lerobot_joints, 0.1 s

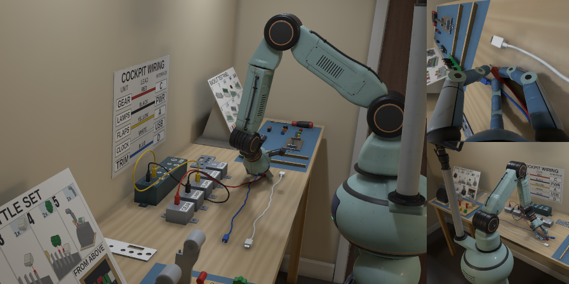R joints 1 48 120 -72 52 -10, 353 -192 14, -17 -74 -65, 14 63 -76, 17, tips 0 -24 147, 12 3 145, -13 3 145. Torso joints 318. Base. Camera 95 1558 636, 24 -93 -29, -96 -27 7
{"j1.pos": 0.8, "j2.pos": 48.3, "j3.pos": 119.7, "j4.pos": -71.5, "j5.pos": 51.8, "j6.pos": -10.1, "grip.pos": 12, "thumb_x.pos": 0.0, "thumb_y.pos": -24.1, "thumb_z.pos": 146.9, "index_x.pos": 11.7, "index_y.pos": 3.3, "index_z.pos": 145.4, "middle_x.pos": -12.6, "middle_y.pos": 3.0, "middle_z.pos": 145.1, "t1.pos": 318.4, "forward.pos": 0.0, "left.pos": 0.0, "turn_left.pos": 0.0}

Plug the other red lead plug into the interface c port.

{"j1.pos": 0.9, "j2.pos": 48.5, "j3.pos": 119.6, "j4.pos": -71.6, "j5.pos": 51.8, "j6.pos": -10.0, "grip.pos": 1, "thumb_x.pos": 0.0, "thumb_y.pos": -25.1, "thumb_z.pos": 146.9, "index_x.pos": 1.8, "index_y.pos": 3.0, "index_z.pos": 141.0, "middle_x.pos": -1.7, "middle_y.pos": 2.6, "middle_z.pos": 140.6, "t1.pos": 318.3, "forward.pos": -0.1, "left.pos": 0.0, "turn_left.pos": 0.0}
